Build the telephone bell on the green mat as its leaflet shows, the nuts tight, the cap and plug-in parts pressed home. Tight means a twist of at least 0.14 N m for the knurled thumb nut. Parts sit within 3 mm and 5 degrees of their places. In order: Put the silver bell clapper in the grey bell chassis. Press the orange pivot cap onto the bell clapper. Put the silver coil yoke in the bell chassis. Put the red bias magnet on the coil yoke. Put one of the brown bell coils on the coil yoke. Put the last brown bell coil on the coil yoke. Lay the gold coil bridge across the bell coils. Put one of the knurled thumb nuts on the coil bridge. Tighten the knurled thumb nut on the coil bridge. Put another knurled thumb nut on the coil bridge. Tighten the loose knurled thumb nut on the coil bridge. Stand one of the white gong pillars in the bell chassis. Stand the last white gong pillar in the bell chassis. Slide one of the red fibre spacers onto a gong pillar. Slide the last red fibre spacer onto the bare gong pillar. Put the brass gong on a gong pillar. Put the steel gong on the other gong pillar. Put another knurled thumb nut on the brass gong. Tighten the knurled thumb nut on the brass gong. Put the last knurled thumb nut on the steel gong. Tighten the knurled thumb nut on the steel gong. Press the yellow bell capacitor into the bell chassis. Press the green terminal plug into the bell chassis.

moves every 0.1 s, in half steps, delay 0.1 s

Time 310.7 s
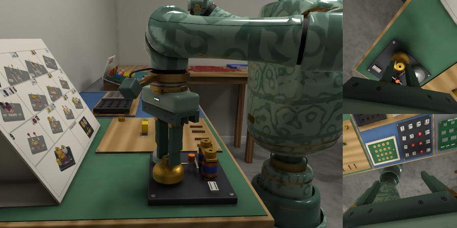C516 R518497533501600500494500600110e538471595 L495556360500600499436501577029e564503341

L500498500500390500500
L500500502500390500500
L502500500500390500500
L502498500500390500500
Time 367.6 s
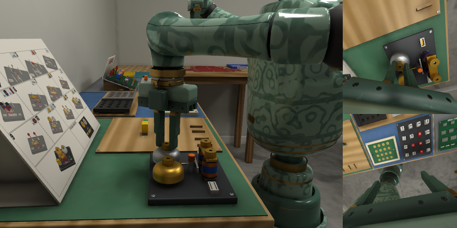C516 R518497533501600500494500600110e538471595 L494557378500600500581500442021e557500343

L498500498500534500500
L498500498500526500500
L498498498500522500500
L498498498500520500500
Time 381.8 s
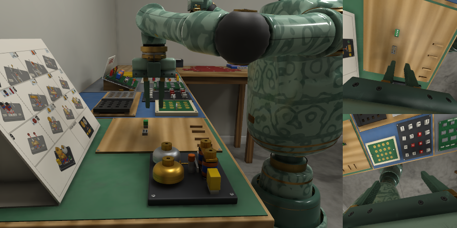C516 R518497533501600501494500600110e538471595 L482548431500600499600500506025e522501375

L471538567e470528561
L482532541e484528541
L491522521
L495512509
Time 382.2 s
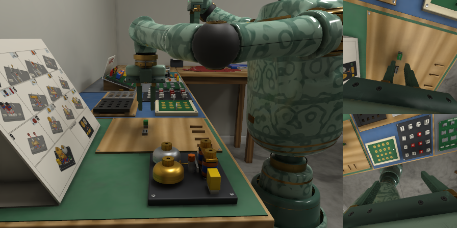C516 R518497533501600500494500600110e538471595 L477555443500600499600500506025e517505384

L498504502
hold
hold
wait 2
L502510500
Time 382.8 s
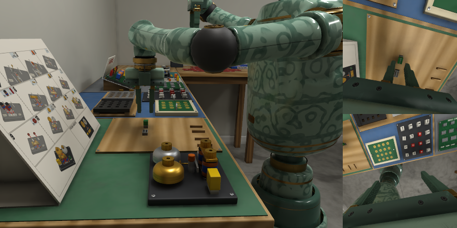C516 R518497533501600500494500600110e538471595 L476557445500600499600500506025e517507385

L502522500
L502530500
L502532500
L502524500
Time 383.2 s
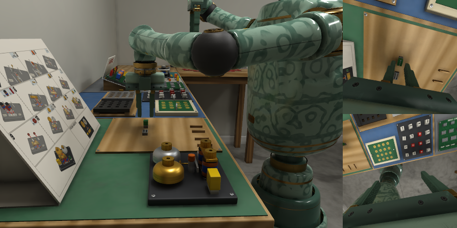C516 R518497533501600500494500600110e538471595 L477562445500600499600500506025e517510385

L500516500
hold
hold
L502498500500500500475
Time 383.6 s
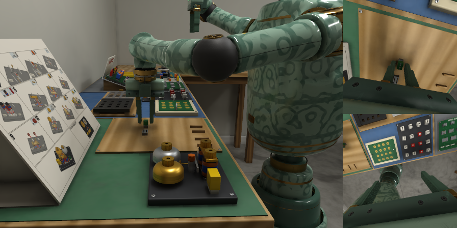C516 R518497533501600500494500600110e538471595 L477565445500600499600500506025e518511385

hold
hold
L500500500
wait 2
L502484500
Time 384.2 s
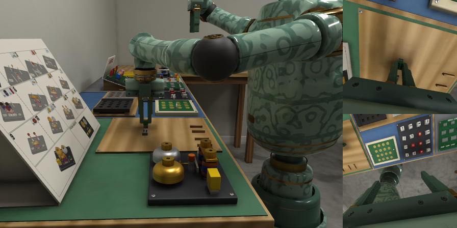C516 R518497533501600500494500600110e538471595 L477565445500600499600500506013e518511385

L505464495
L513444480
L525434460
L540442438
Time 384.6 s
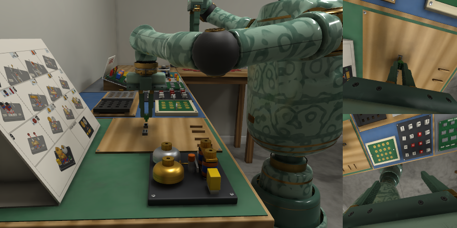C516 R518497533501600500494500600110e538471595 L479556442499600499600501506013e519505380

L552458422
L556478413e555494417
L558492411e562504423
L558500411
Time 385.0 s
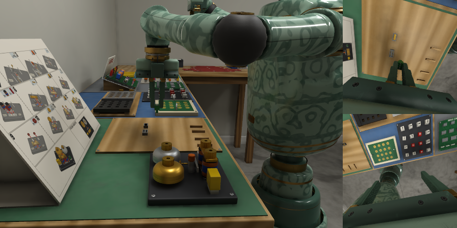C516 R518497533501600500494500600110e538471595 L489549425499600500600501506013e530503363

L556500411
L558502411
L558502411
L556502411
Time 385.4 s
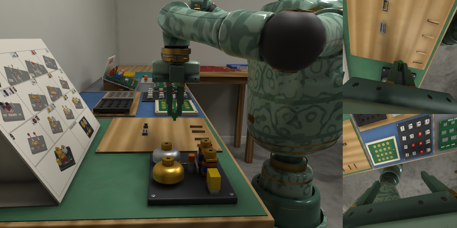C516 R518497533501600500494500600110e538471595 L500548408499600500600501506013e543502351

L555506415
L545524431
L533542451
L518542471
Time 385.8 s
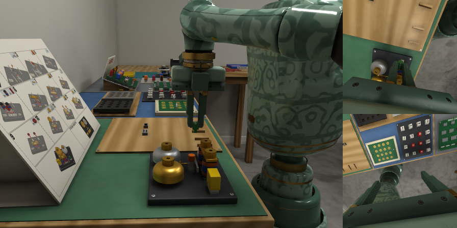C516 R518497533501600500494500600110e538471595 L512552390500600500600500506013e566501340

L507530489
L502516500
L500506502
hold
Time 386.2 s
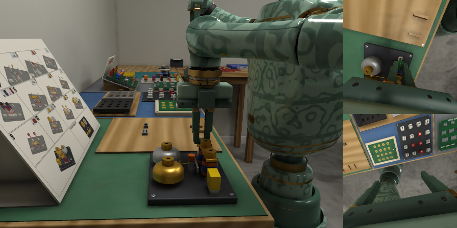C516 R518497533501600500494500600110e538471595 L513558387500600500600500506013e567502340

L502500500
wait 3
L500500500
L500504500
L500506500
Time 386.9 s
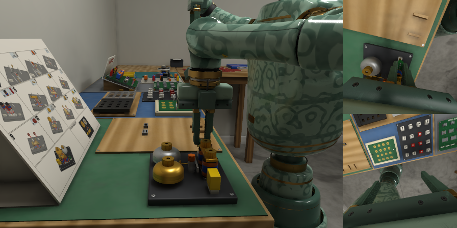C516 R518497533501600500494500600110e538471595 L513558387500600500600500506013e567502340

L500508500
L500508500
L500508500
L502508500
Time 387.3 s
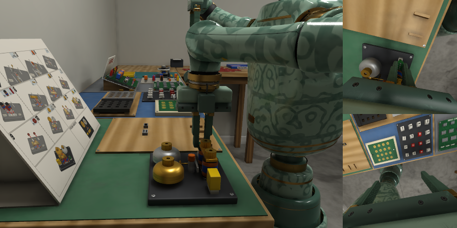C516 R518497533501600500494500600110e538471595 L513560387500600500600500506013e567503340

L502508500
L502510500
L502512500
L502514500
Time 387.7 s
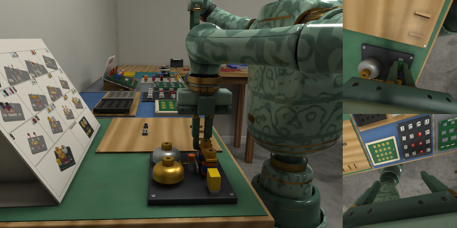C516 R518497533501600500494500600110e538471595 L513561387500600499600500506013e567503340

L502518500
L502520500
L502522500
L502520500
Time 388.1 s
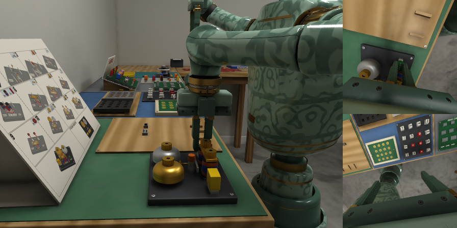C516 R518497533501600500494500600110e538471595 L513563387499600499600501506013e567504340

L502520500
L502522500
L502526500
L502530500
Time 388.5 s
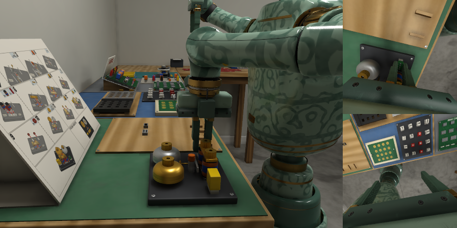C516 R518497533501600500494500600110e538471595 L513563387499600499600501506013e567504340

L500502498
hold
hold
hold
hold
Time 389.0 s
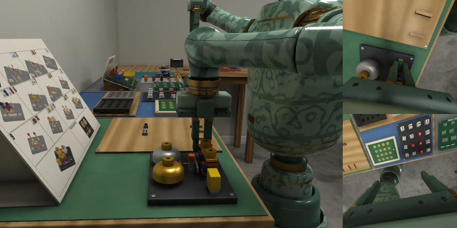C516 R518497533501600500494500600110e538471595 L513563387500600500600500506013e567504340

hold
L500500500
hold
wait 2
L500500500500500500510
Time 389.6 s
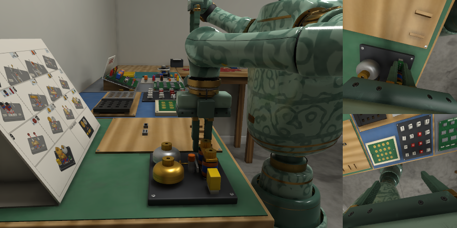C516 R518497533501600500494500600110e538471595 L513563387500600499600500506013e567504340

L500500500500500500508
hold
hold
L502496500
L502484500
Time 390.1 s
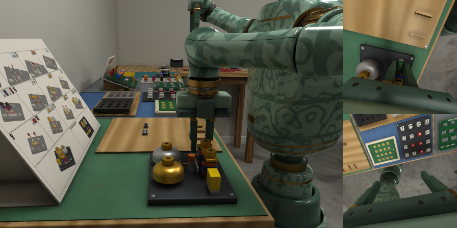C516 R518497533501600500494500600110e538471595 L513563387500600499600500506021e567504340

L502466500
L502446500
L508432501
L527428502
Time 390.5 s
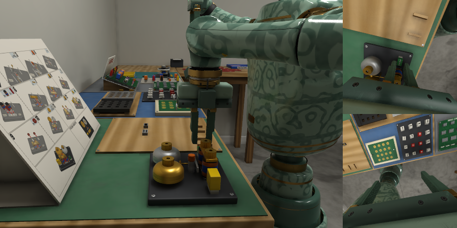C516 R518497533501600500494500600110e538471595 L513554387500600499600500506021e568501339

L549430505500500500519
L574436508
L590448509
L592470507
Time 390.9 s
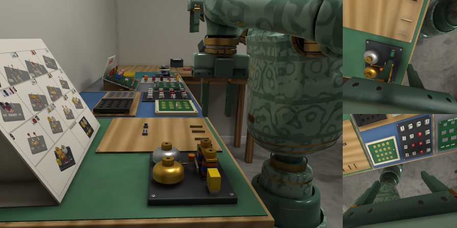C516 R518497533501600500494500600110e538471595 L526539388499600500600501506040e577496337

L561490505502500498500
L525500503
hold
L500500500
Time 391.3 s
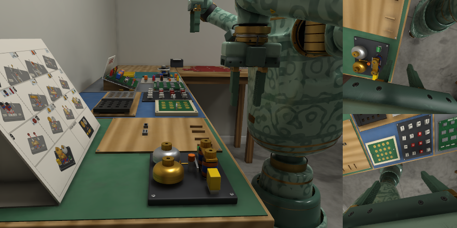C516 R518497533501600500494500600110e538471595 L536537389500600500600500506040e584495337

hold
hold
hold
hold
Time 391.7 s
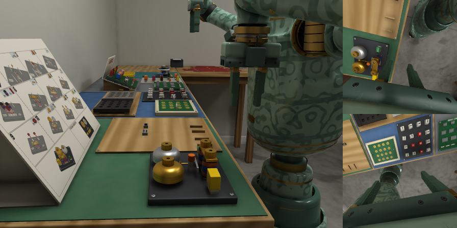C516 R518497533501600500494500600110e538471595 L536537389500600500600500506040e584495337

hold
hold
hold
hold
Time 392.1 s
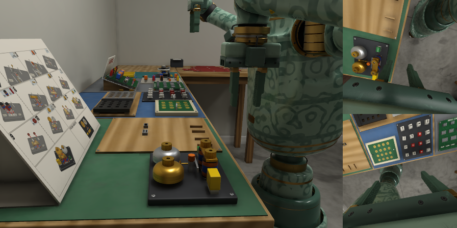C516 R518497533501600500494500600110e538471595 L536537389500600500600500506040e584495337

hold
hold
hold
hold
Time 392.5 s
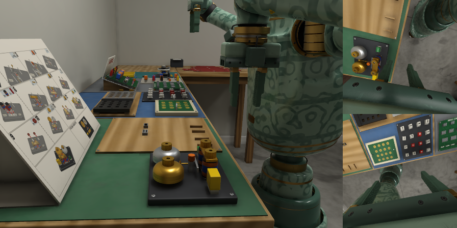C516 R518497533501600500494500600110e538471595 L536537389500600500600500506040e584495337

done
